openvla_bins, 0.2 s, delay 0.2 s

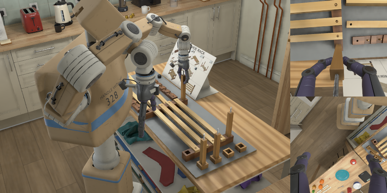R 9 75 1078, 5 85 53, 29 -52 80, 126, tips 0 -74 146, 0 74 147. L 230 -94 1984, 5 86 51, -45 -44 78, 15, tips 0 14 145, 0 -17 145. Base. Camera 1161, -5 -85 -53

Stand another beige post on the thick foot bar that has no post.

128 128 128 128 128 128 255 128 128 128 128 128 128 129 131 131 128 128 128 1 128 128 128 128 128 128 128 128 128
